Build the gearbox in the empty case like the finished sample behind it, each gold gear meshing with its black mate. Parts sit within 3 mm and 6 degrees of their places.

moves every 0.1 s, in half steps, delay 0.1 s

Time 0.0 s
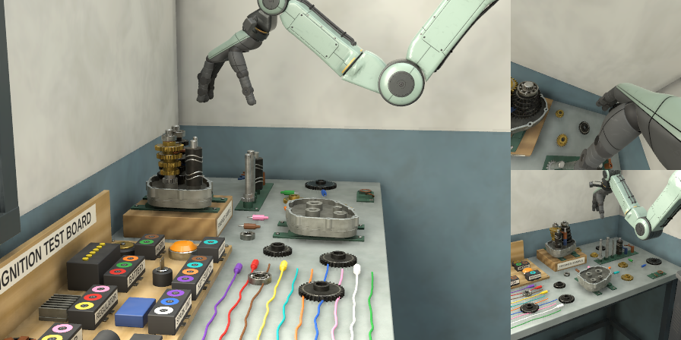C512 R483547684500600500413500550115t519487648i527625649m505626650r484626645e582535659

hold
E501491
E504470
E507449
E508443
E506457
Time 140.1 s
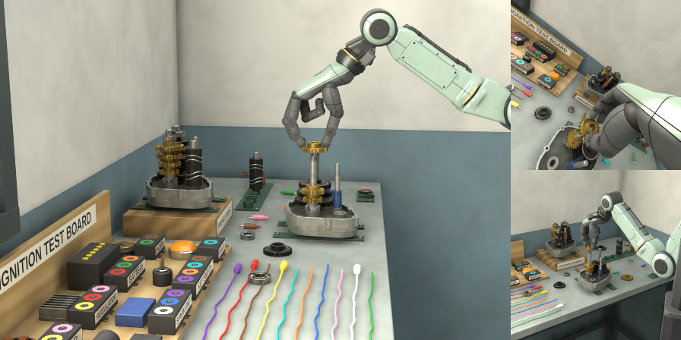C512 R530562622499600500402500522032t519530648i531580649m508583649r486551567e637545617

R499506503498504501500
R499508503
R500508500500502500500
R500508500
R500510500
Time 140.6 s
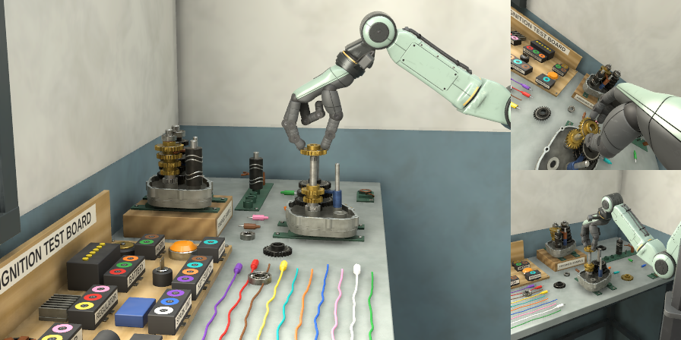C512 R530563622499600499403499524032t519530648i531580649m508583649r486551567e638545617

R500510500
R500510500
R500506500
hold
hold
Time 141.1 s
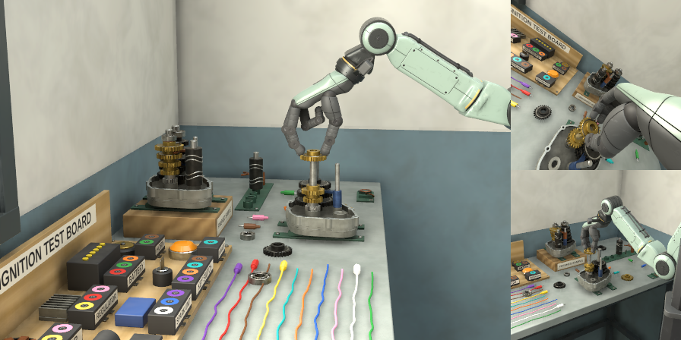C512 R530566622499600499403499524032t519530648i531580649m508583649r486551567e639546617

R500510500
R500524500
R502540499
R502548499
R502542499
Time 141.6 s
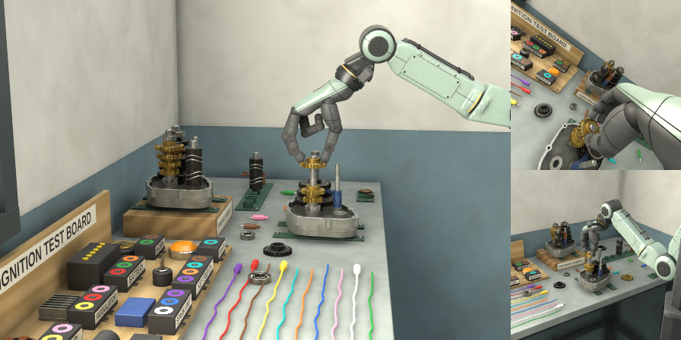C512 R530571622499600499403499524032t519530648i531580649m508583649r486551567e641547617

R500530500
R500520500
R503516501
hold
R500502500
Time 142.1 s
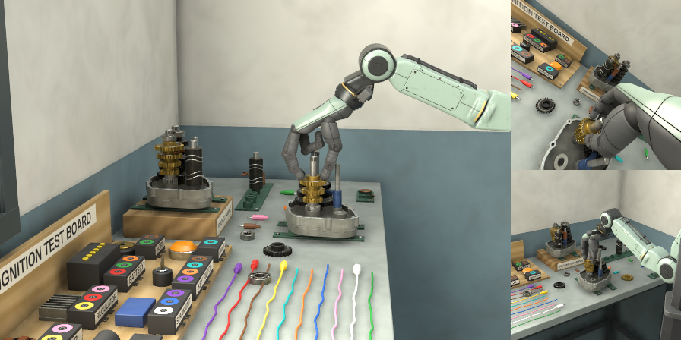C512 R530580622499600499403499524032t519530648i531580649m508583649r486551567e643548617

hold
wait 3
Rt505538485i498483494m500482492r500500501
Rt502520495i499494498m500492497r500499505
Rt501498500i500507500m500505500r500499506
Rt500490501i500512501m500509501r500497509
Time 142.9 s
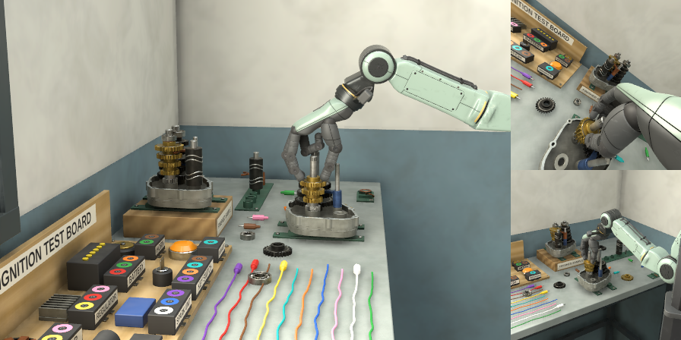C512 R530580622499600499403499524032t519530648i531580649m508583649r486551569e643548617

Rt500487501i500513501m500510501r500498508
Rt500486501i500507501m500506501r500499506
hold
Rt500499500
Rt500503500
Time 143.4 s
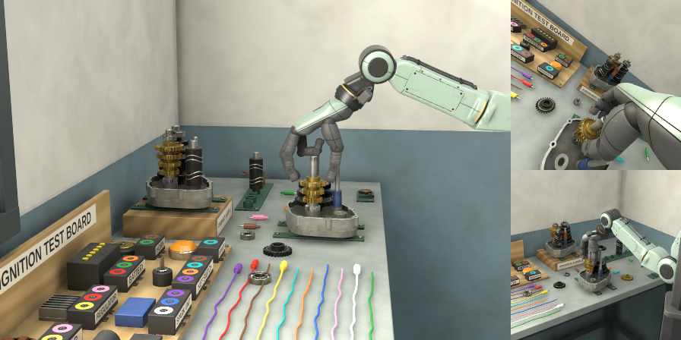C512 R530580622499600499403499524057t519517649i531593650m508593650r486548580e643548617

hold
hold
R500482500
R500460500
R500434500
R501424502
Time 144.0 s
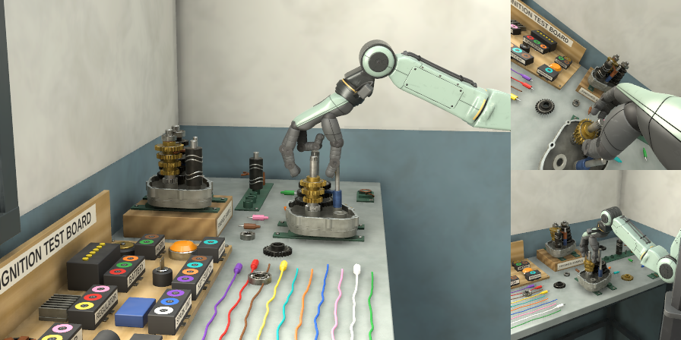C512 R530576622499600499403499524054t520520649i531593650m508593650r486548580e642547617

R497438513
R494464523
R496482520
hold
hold
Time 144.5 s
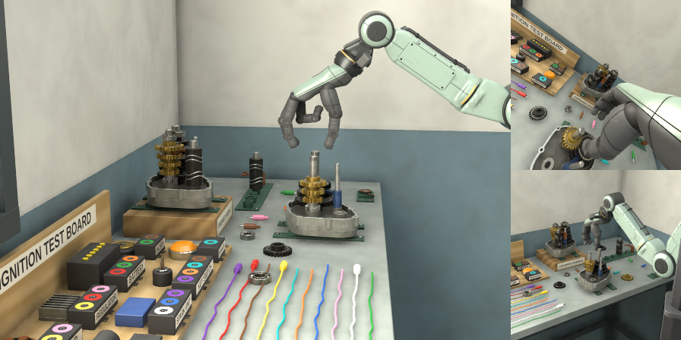C512 R530563626499600499403499524054t520520649i531593650m508593650r486548580e637545618

hold
hold
hold
R497502499
hold
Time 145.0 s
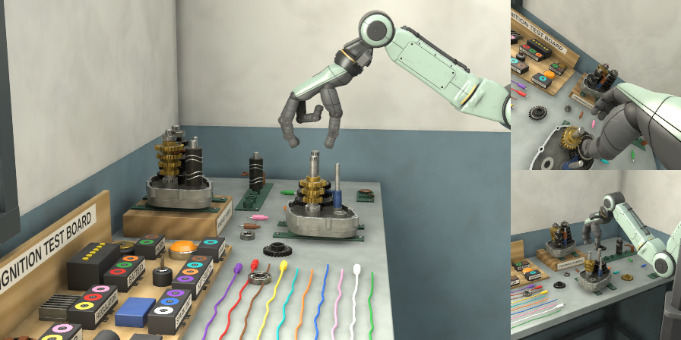C512 R530563626499600499403499524054t520520649i531593650m508593650r486548580e637545618

hold
hold
Rt500499500i500501500m500499499
Rt500493501i498509501m499487494
Rt500481501i494521501m498470476
Rt500473500i494528499m499463453
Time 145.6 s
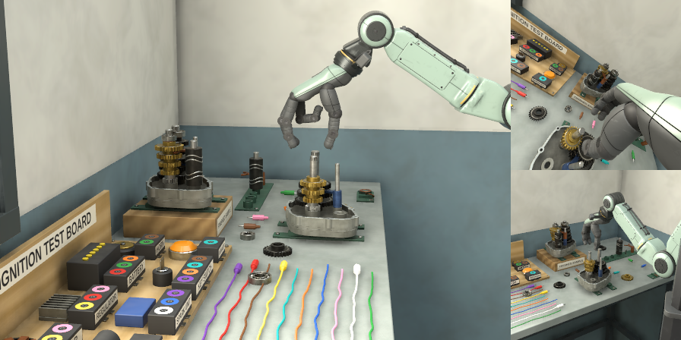C512 R529563626499600499403499524055t520518649i530595651m508589648r486548580e637545618

Rt500475498i493522497m501476454
Ri494511497m502489469
Rm501499486
Rm500499493
Ri499502499m500500496
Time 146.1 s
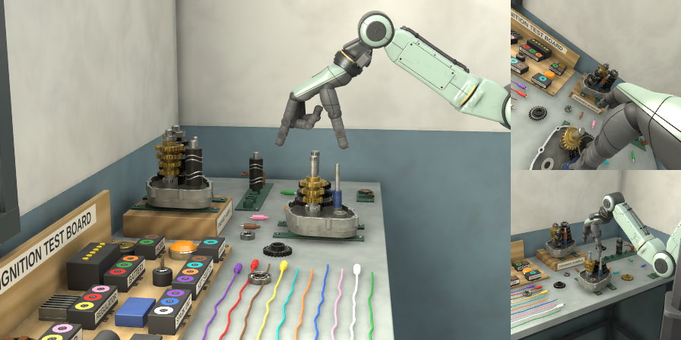C512 R529563626499600499403499524081t519488648i521623649m508552594r486548580e637545618

R506502513498504501500t500503501i499496501
R519508533496512502500t500506501i499493501m500500499
R531516556496520502500t500509501i500491500
R542520575494528501500t500510500i500492499
R547522584492532502500t500511500
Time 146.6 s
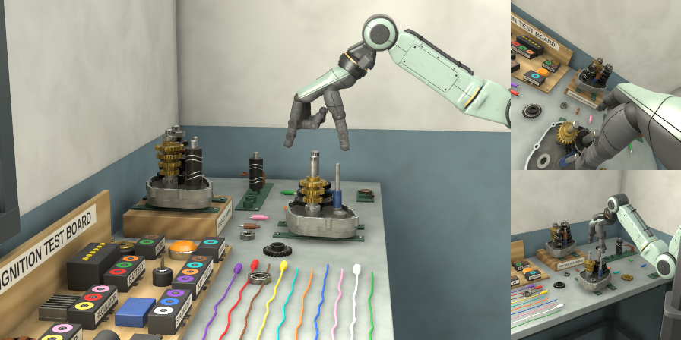C512 R533565632498600497405499532071t520494649i519614651m508553590r486548580e641546620

R546524587493532504500t500511500i500495499
R546524587496532504500t500511500i500493500
R548524586496534504500t500511500i500491500
R548524586495534503500t500510500i500490500
R547524584495532503500t500510500i500489500
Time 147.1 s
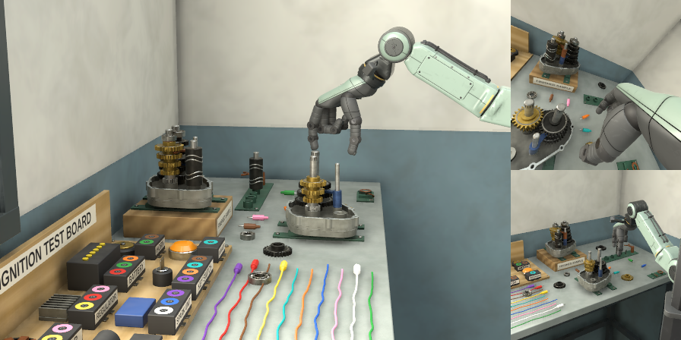C512 R545571655493599491420499560048t520510649i520603650m508553590r486548580e652550623

R547524584496532504500t500509500i500489500
R547526584496532506500t500509500i500489500
R541522576498528505500t500509500i501489500
R534518559499524503500t500510500i501489500
R521510537499516503500t500509500i500495500
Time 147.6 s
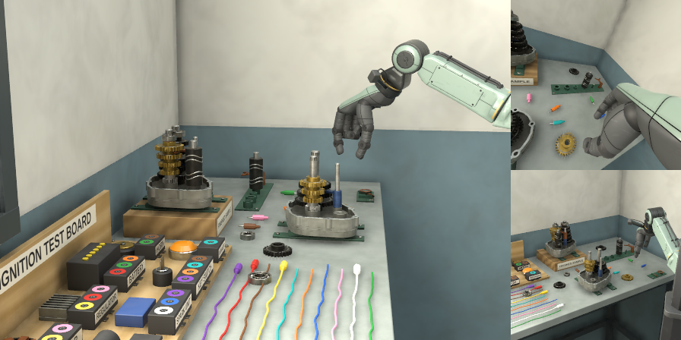C512 R558577678485598489441500581026t519524649i520586650m508552590r486548580e659551624

R508504516t500503500i500496500
Ri499500500
Rt501509498i502489498m500500498r500500498
Rt500502500i500499500m501500500r501500500
Rt501508498i501493498m500500499r500500499 B503500503
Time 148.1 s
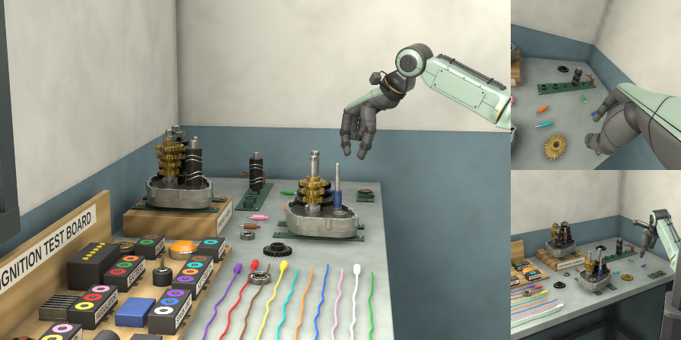C512 R560579683483598490447500584014t520532649i521579650m508552589r486548580e660551624

Rt499497501i499504501m500500501r500500501 B511500512
B522500524
B534501537
R493504503499500498500 B544502548
B550503555
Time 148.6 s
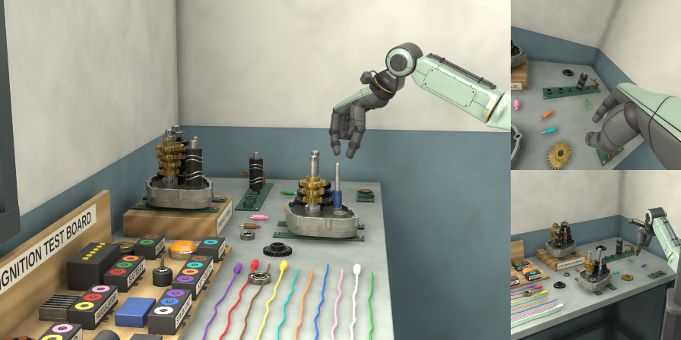C512 R551578682483598489441499581012t519534649i521578650m508552590r487548580e654551630

B554503557
B556503558
R501500498 B555503557
B550503553
B543502545
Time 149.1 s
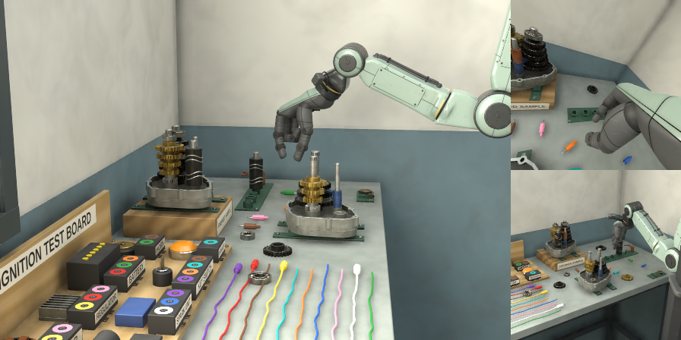C512 R518579674487598486425500566013t519534649i521578650m508552590r487548580e630551646

R502498498 B535502536
B525501525
B513501512
R504498502
hold
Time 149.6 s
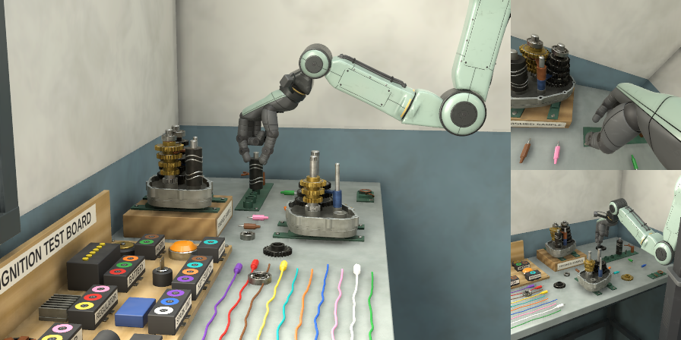C512 R500579667489598484418500557013t519534649i521578650m508552590r487548580e615551653

hold
hold
hold
R512506527498508500500
R528510554496518502500
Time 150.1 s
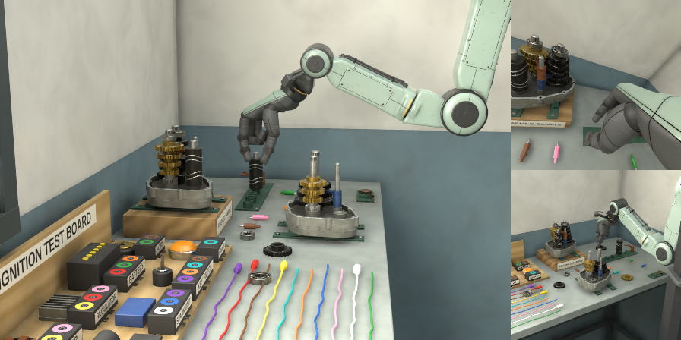C512 R500579668489598484418500557013t519534649i521578650m508552590r487548580e615551652

R541512575494526504500
R546516591494532504500
R541518599496534506500
R531520600496536506500
R519520601496536506500
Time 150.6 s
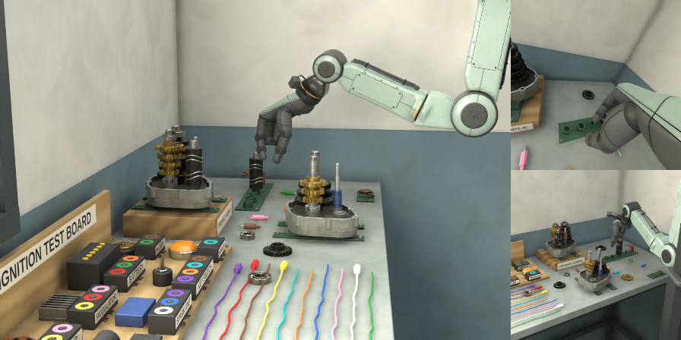C512 R510583689481597483434500575013t519534649i521578650m508552590r487548580e623552653

R509518604496536506500
R495518605498536506500
R483518603498534506500
R475518602498534506500
R472520596500532506500
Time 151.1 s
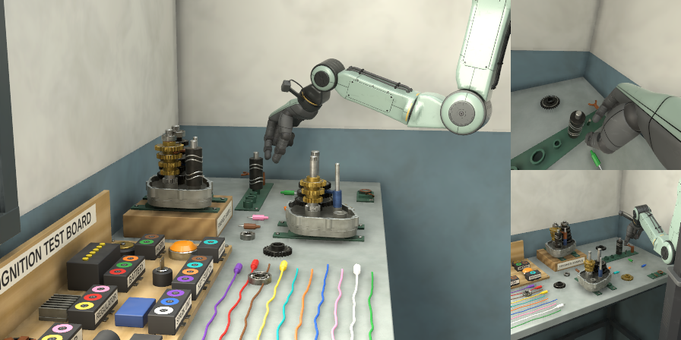C512 R511588717470594487462501593013t519534649i521578650m508552590r487548580e618551658

R478530568500524504500
R489538539500516504500
R495526516
R498508504
hold
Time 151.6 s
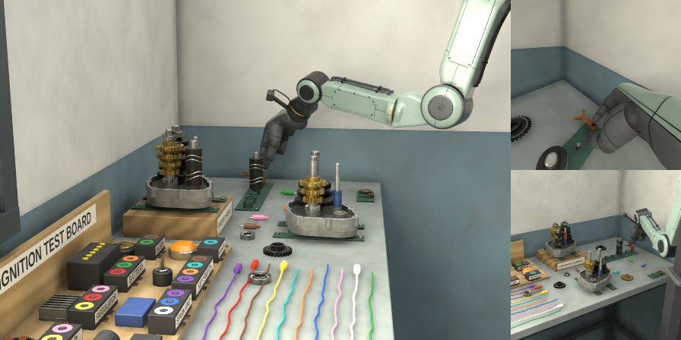C512 R506595733464593492480501598013t519534649i521578650m508553590r487548580e610549664

hold
R495508516
R494518530
R496528524
R499536508
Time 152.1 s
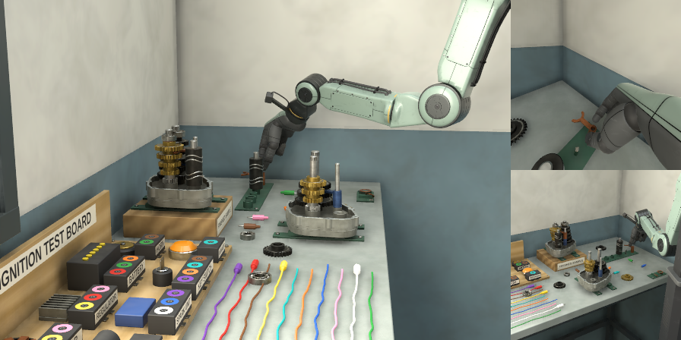C512 R505597736464593492480501598013t519533649i521578650m508553590r487548580e608548666

R500532500
R500522498
R500510500
hold
hold
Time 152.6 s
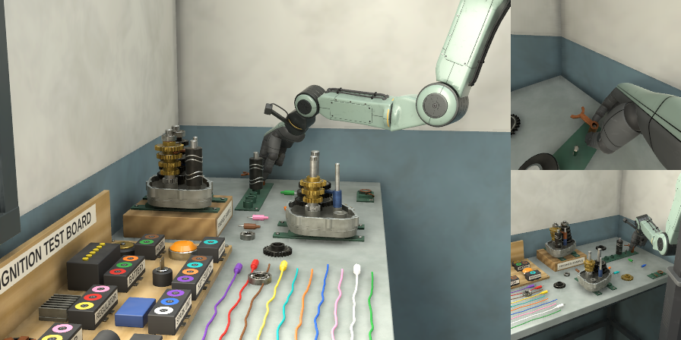C512 R505604737464593492480501598013t519533649i521578650m508553590r487548580e608548666

hold
Rt500504500i500498500
Rt500507500i500495500
hold
Rt500506500i500495500
Rt500506500i501495500
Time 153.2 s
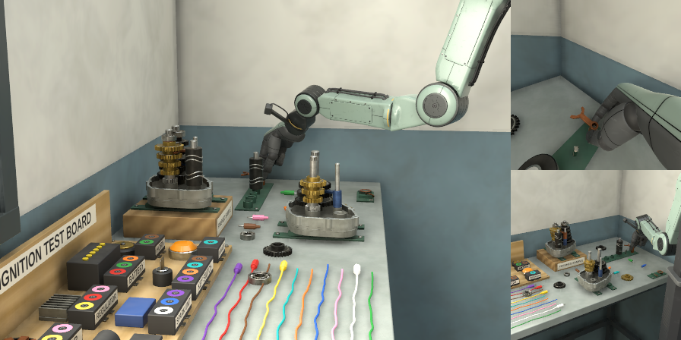C512 R505604738464593492480501598006t519539649i521575650m508552590r487548580e608548666

Rt501504499i501497499
Rt501509497i501491497m500500497r500500498
Rt502514495i502486495m500499496r500500496
Rt501515495i502485495
R500500500t502516495i503484495m500500496r500500496
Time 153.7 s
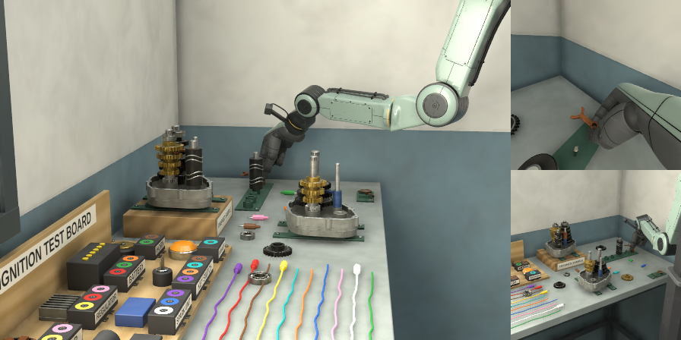C512 R505604737464593492480501598002t519541649i521573650m508552587r487548578e608548666

Rm500500496r500500497
Rm500500496r500500497
Ri502485495m500500496r500501497
R500498500
R500484500m500500496r500501497
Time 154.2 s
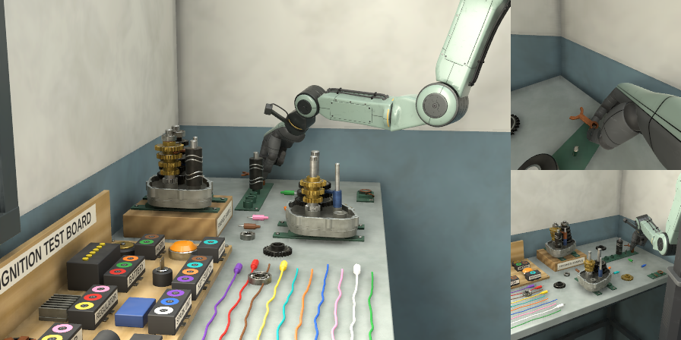C512 R505604738464593492480501598002t519541649i522572650m508552581r487549573e608548666

R500464500
R502438498m500501497r500501497
R505422490
R515426461500494500500
R525440428500490500500m500501499r500502499
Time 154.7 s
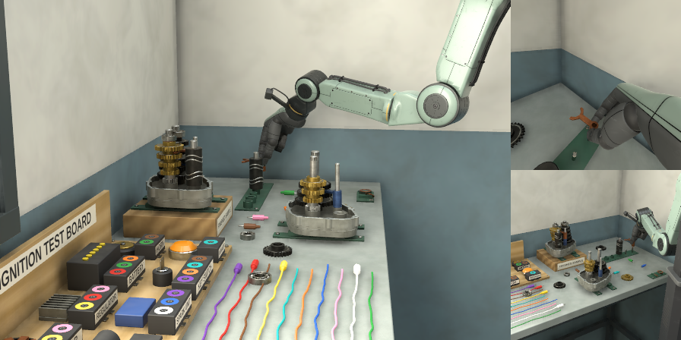C512 R505592737464593493481500598002t519541649i521572650m508553577r487550568e608549666

R534456410500488502500
R537466401500486502500
R537470399498486502500
R535470399498486502500
R537470401498486500500
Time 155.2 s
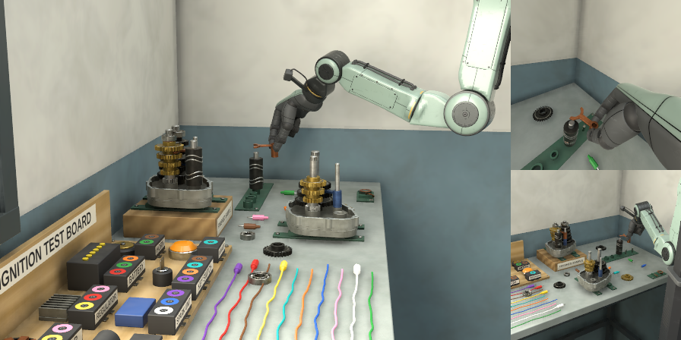C512 R514580713463592490470499595003t519541649i521572650m508554576r487552567e622552655

R537470401498486500500
R537470399498486502500
R537470399496486502500
R537470399496486500500
R535470401498486500500
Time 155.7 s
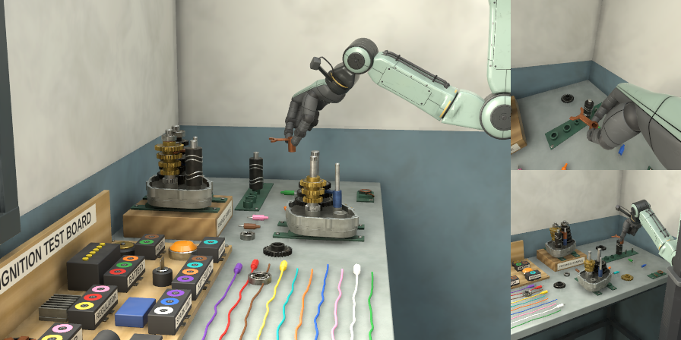C512 R524571686464592485459499591003t519541649i521572650m508554576r487552567e639552649

R535470401498486502500
R535470399496484502500
R535470401496484500500
R536470403498486500500
R534472408498488502500t504516495
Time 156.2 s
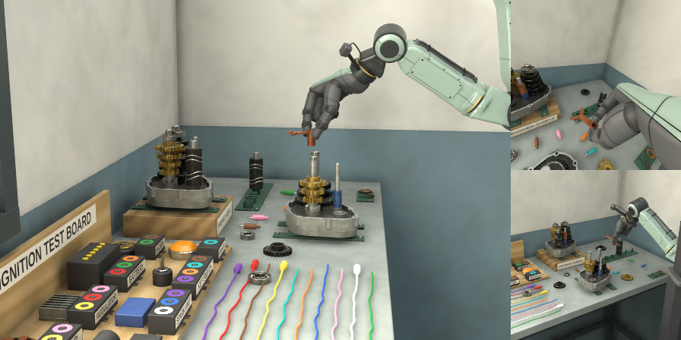C512 R534563659465591479448499585003t519541649i521572650m508554576r487552567e650551651

R532474412496488502500
R530482414496486500500
R530494414498486500500
R527512424498490500500
R517538453498494500500
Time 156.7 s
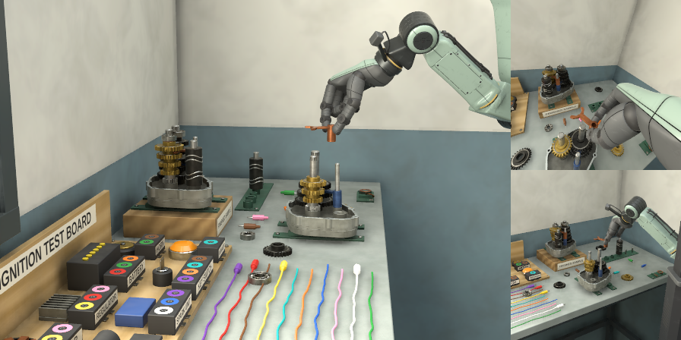C512 R543557635465590475439498579003t521541649i521572650m508554576r487552567e652550660

R507548480498496498500
R504530494
R502508498498498500500
R500500500
hold
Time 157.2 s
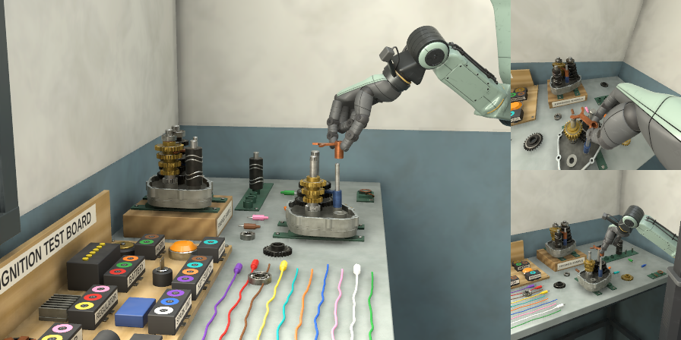C512 R545564628466590473436499577003t521541649i521572650m508554576r487552567e654549664

R498500500
R496504496504498500500
R494508494
R496508496
R500508500
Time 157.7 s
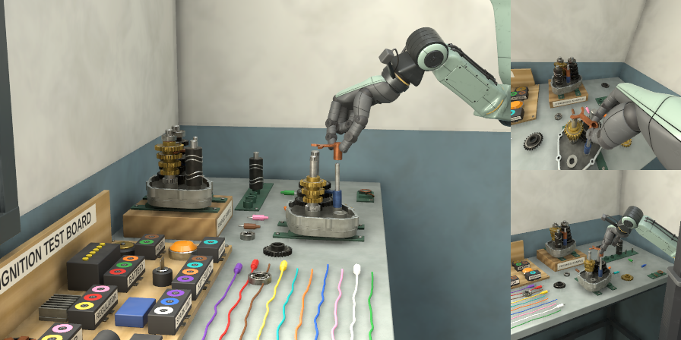C512 R545565627467591474435498576003t521541649i521572650m508554576r487552567e653550663

R502508500t501516495
R500508500
R500510500
R500510500
hold
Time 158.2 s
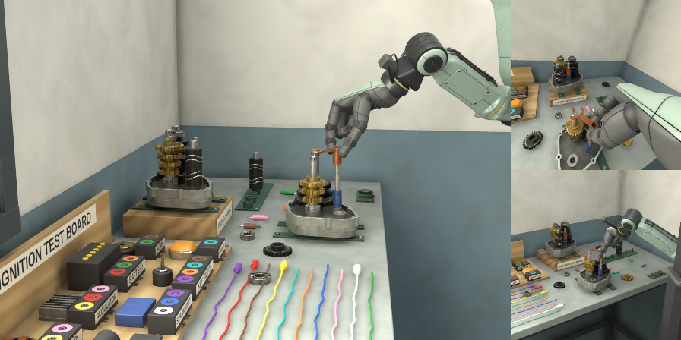C512 R544568627467591474435498576003t520541649i521572650m508554576r487552567e654549664

hold
hold
hold
R502520500
R502540500
R502546500
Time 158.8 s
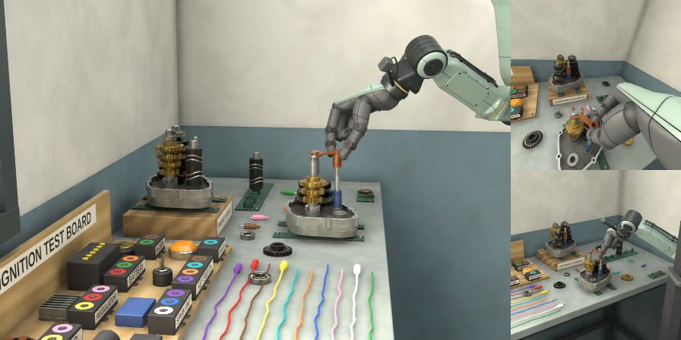C512 R545570627467591474435498576003t520541649i521572650m508554576r487552567e655549664

R502542500500500500500
R502526500
hold
hold
hold
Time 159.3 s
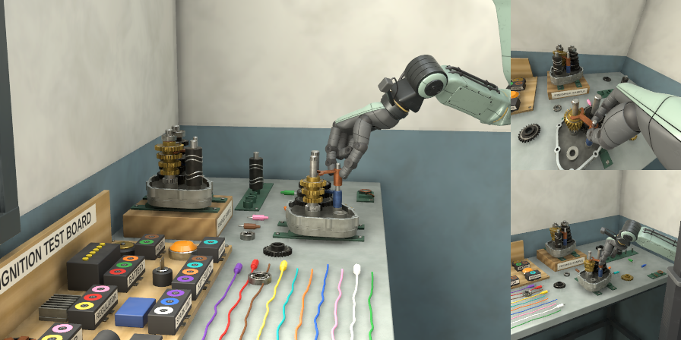C512 R545579627467591474435498576003t520541649i521572650m508554576r487552567e657548666

hold
R500504500500502500500
R500510500500504500500
R500514500500504500500
R500514500
R500508500
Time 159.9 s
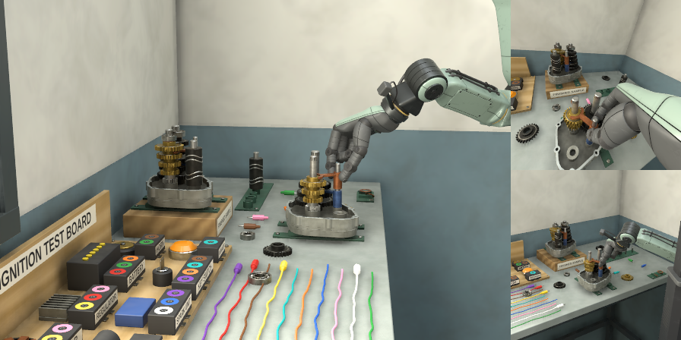C512 R545581627467591475437498578003t520541649i521572650m508554576r487552567e657548666

R500502500
hold
hold
R500500500t501508498i501492498
Rt499500500i500499500
Rt500499500i500501500
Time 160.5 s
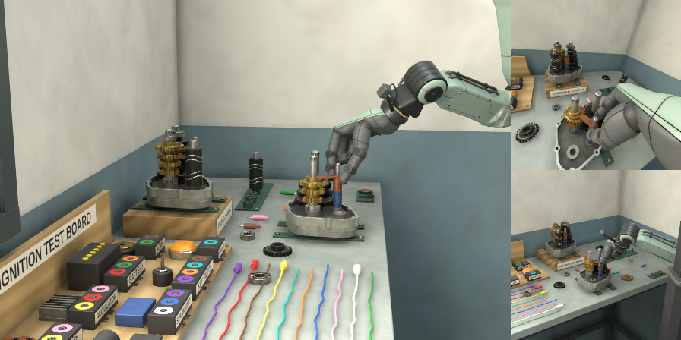C512 R545582627467591475437498578003t520541649i521573650m508554576r487552567e657548666

hold
Rt500499500i500501500
hold
Rt500495500i499505500m500500501r500500501
Rt500494499i499506499m500501504r500498505
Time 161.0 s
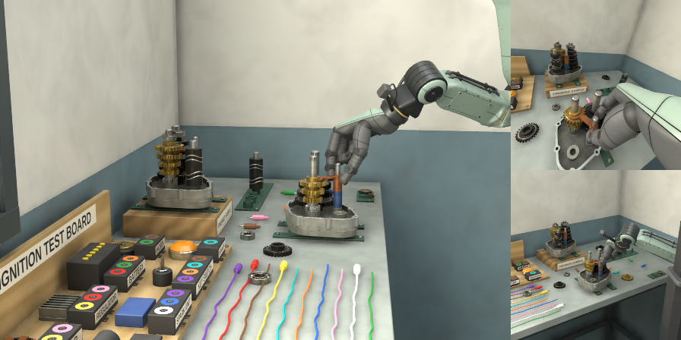C512 R545582627466591475437498578007t519539649i521575651m508554576r487552567e657548666

Ri499504500m500499508r500499506
Rt500498500i500501500m500496507r500499506
Ri500499500m500499507r500499506
Rm500500506r500498505
Rr500498504
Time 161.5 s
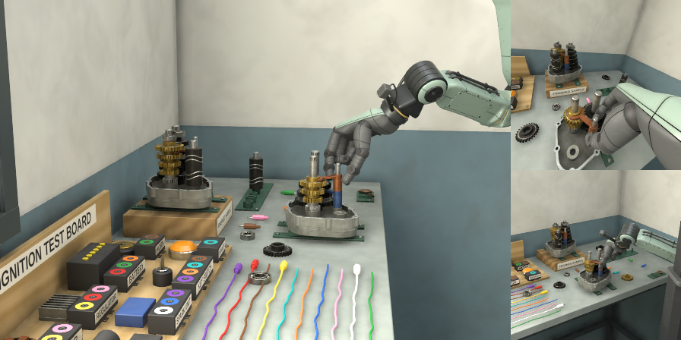C512 R545582627466591475437498578013t519533649i521579650m508552585r487550576e657548666

hold
Rm500500501
Rr500500501
hold
R500490500
R500472500
R500448500
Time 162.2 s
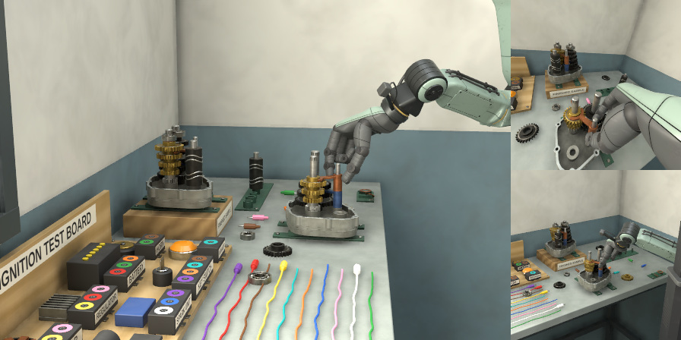C512 R545580627466591475437498578013t519534649i521579650m508552589r487548580e657548666

R500426500
R496426506
R487448515
R485472515
R491488509
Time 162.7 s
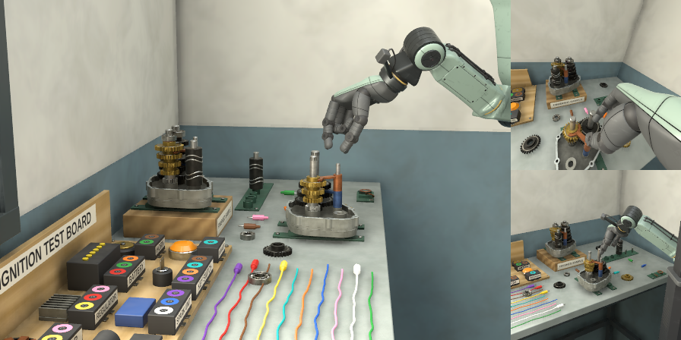C512 R543564629467591475437498578013t519534649i521579650m508552589r487548580e653550662

hold
hold
hold
Rt500499500i500502500m499500501
Rt500489502i500514503m499501514
Rt500473503i503529503m498516540
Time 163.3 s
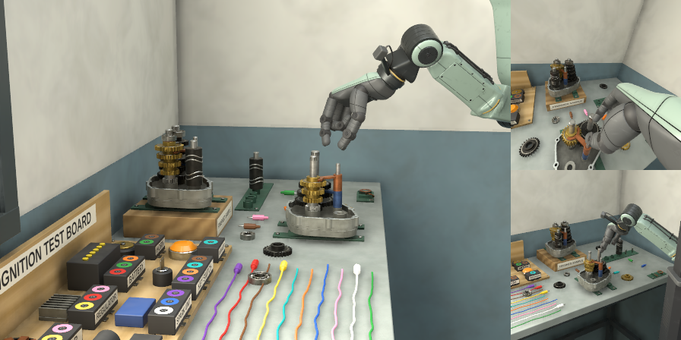C512 R543563630466591475437498578014t519533649i521580650m508552590r487548580e652550661

Rt500461500i507538500m499550556
Rt501465496i506532496m500567544
Ri507518496m502551519
Rm502530502
Rm501512500
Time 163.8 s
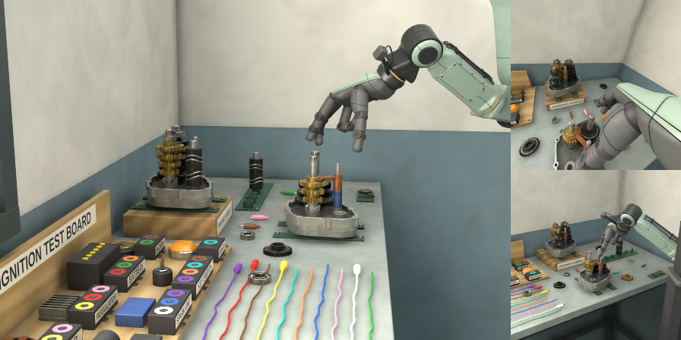C512 R543564630466591475437498578112t520489648i529624649m508617650r487548580e652550661

hold
hold
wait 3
R484508523502496498500t500506502i500496501m500499500
R469518548504490496500t500510502i500493501m500496500
R464522561506488494500t500512501i500490501m500492500
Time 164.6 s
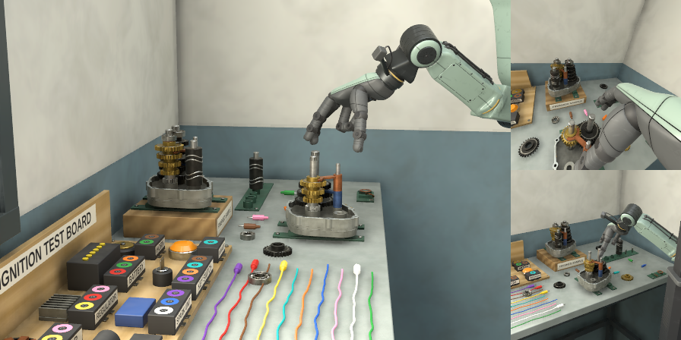C512 R541564632467591475436498577115t520488648i530624649m508626650r487548580e652550660

R462522563506488494500t500512500i501490500m500490500
R458522565506486496500t500509500i501490500m500489500
R457524569508486495500t499509500i500490500m500489500
R455526573508486495500i500489500m500489500
R449528578508484495500t500504500i500496500m500489500
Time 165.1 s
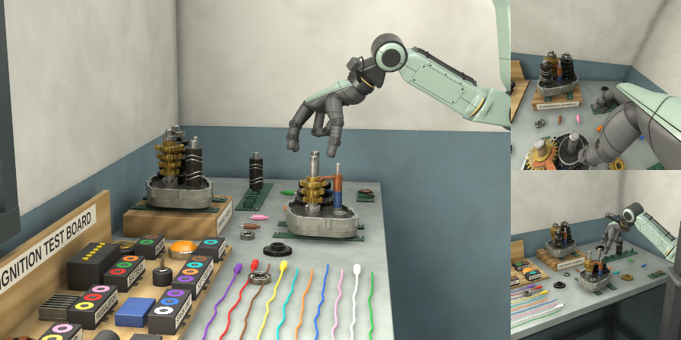C512 R531571649476594476427499568085t520506649i531608650m508611650r487549580e649551652

R444530584510484493500t500503500i500497500m500495500
R438530584510482493500i500498500m500496500
R433532583510482493500t500503500
R431532579512482495500i500499500m500497500r500500499
R429532575512482495500t500499500m500499500r500499500
